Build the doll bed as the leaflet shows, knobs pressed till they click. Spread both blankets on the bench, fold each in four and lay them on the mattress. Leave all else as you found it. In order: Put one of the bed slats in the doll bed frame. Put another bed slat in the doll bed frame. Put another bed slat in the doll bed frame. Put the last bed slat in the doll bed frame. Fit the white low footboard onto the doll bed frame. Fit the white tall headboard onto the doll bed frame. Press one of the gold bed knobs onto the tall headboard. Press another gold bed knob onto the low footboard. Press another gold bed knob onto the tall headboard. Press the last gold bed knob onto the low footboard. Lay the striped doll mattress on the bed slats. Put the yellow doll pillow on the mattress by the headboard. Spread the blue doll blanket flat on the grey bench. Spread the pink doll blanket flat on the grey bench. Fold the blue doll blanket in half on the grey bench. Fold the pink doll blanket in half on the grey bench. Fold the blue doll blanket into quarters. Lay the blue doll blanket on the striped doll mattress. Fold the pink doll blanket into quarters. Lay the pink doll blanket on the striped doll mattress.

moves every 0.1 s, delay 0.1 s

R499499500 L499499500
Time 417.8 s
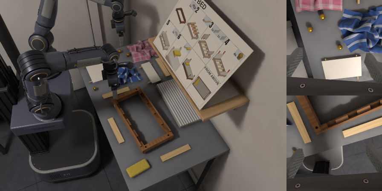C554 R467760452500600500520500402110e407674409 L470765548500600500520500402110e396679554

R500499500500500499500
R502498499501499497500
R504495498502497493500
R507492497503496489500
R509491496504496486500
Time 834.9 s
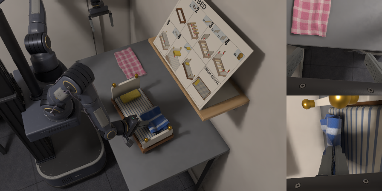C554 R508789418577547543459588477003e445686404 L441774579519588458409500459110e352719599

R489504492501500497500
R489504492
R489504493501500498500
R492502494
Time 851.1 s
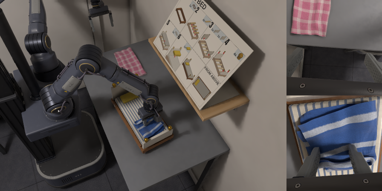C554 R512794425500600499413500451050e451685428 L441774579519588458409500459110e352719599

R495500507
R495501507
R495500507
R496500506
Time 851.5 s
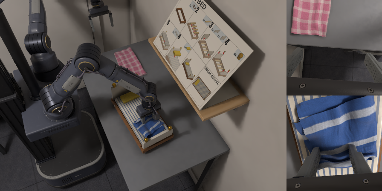C554 R510794428500600499413500451050e450684429 L441774579519588457409500459110e352719599

R496500505
R496500505
R496500505
R497501505
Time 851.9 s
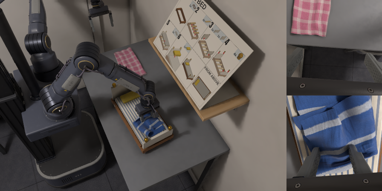C554 R508794431500600499413500451050e449684430 L441774579519588457409500459110e352719599

R497502504
R498502503
R499502501
R499502500
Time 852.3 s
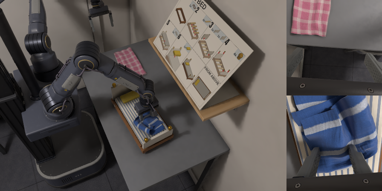C554 R507795432500600499413500451050e449684431 L441774579519588457409500459110e352719599

R499502500
hold
R499501499
hold
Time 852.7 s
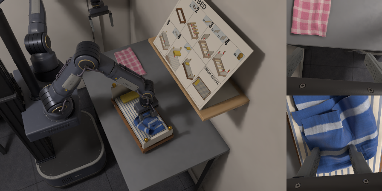C554 R507796433500600500413500451050e449684431 L441774579519588457409500459110e352719599

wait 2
R499499499
R499497499
R499493499
R499489499500500500503
R499485500
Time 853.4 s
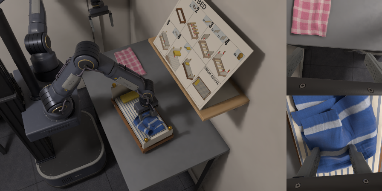C554 R507794433500600500413500451050e448683430 L441774579519588457409500459110e352719599

R498483500501500500511
R497480500
R496479499500500500517
R496479500
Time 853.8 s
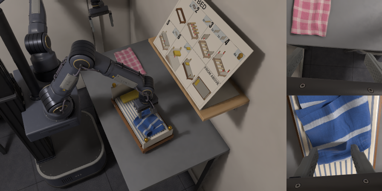C554 R507788433500600500413500451061e445681429 L441774579519588457409500459110e352719599

R496480499500500500503
R497484500
R498490499
R499495500
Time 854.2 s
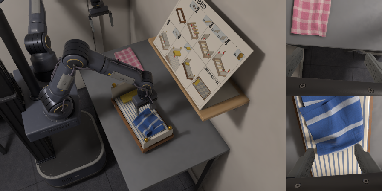C554 R505780433501600500413501451070e439678427 L441774579519588457409500459110e352719599

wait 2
R499500499
R499500499500500500497
R500502497500499500500
R502504494500497500491
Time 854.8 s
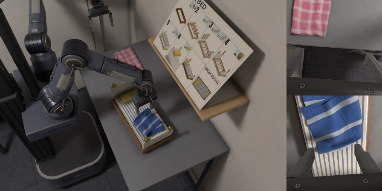C554 R505779433500600500413500451070e439678427 L441774579519588457409500459110e352719599

R506507489500494500500
R508509485500492500493
R509511483500491500500
R509512483500491500496
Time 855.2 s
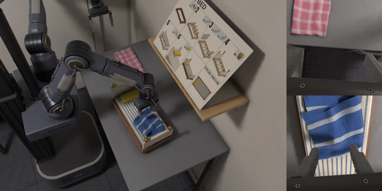C554 R508782428500600500418500443054e443680426 L441774579519588457409500459110e352719599

R508512485500492500500
R506512489500493500500
R503513493
R502512496500498500500
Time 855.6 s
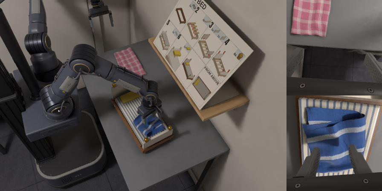C554 R511788423500600500425500434050e448683425 L441774579519588458409500459110e352719599

R500511498
R500512498
R499510499
R499508499
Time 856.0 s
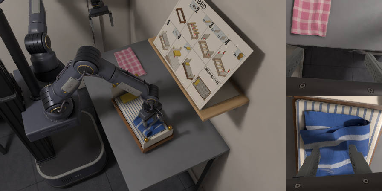C554 R512793422500600500425499434050e451685425 L441774579519588458409500459110e352719599

R499505499
R500504499
R500503499
R500502499
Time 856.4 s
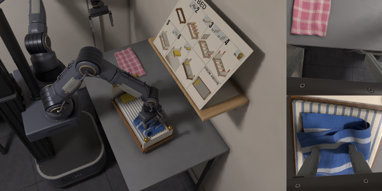C554 R512795422500600500425500434050e452686426 L441774579519588458409500459110e352719599

R499501499
R499501499
hold
hold
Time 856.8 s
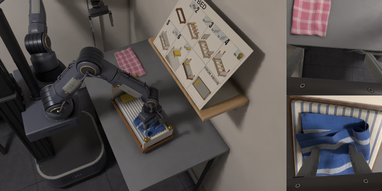C554 R512796422500600500425500434050e452686426 L441774579519588457409500459110e352719599

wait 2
R500500498500501500500
R501500497500502500500
R501500496500502500500
R501500496500503500500
R502500495500503500500
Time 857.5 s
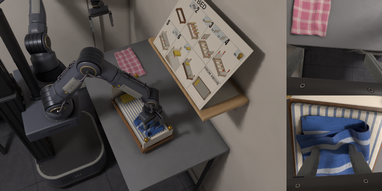C554 R512796421500600500424500435050e453687425 L441774579519588457409500459110e352719599

R502500495500503500500
R502500495
R501500496500502500500
hold
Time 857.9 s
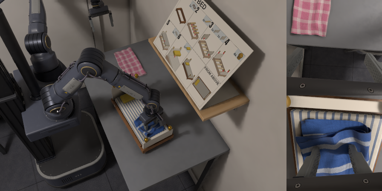C554 R513796420500600500422500438050e453687425 L441774579519588457409500459110e352719599

hold
hold
R499500499500501500500
R500500498
R500500497500502500500
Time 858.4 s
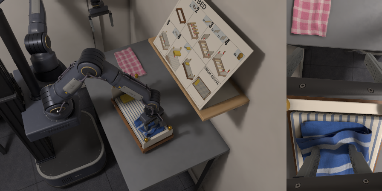C554 R513796419500600500420500439050e453687425 L441774579519588457409500459110e352719599

R501500496500503500500
R501500496500504500500
R501500496500504500500
R501500496500504499500
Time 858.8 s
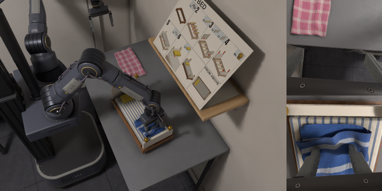C554 R514796418500600500418500443050e454687425 L441774579519588457409500459110e352719599

R501500496499504499500
R501500496500504500500
R501500496500504500500
R501500495500504500500
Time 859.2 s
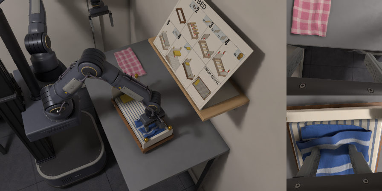C554 R514796417500600500415500447050e454688425 L441774579519588457409500459110e352719599

R501500496500504500500
R501500497500503500500
R500500498500502500500
hold
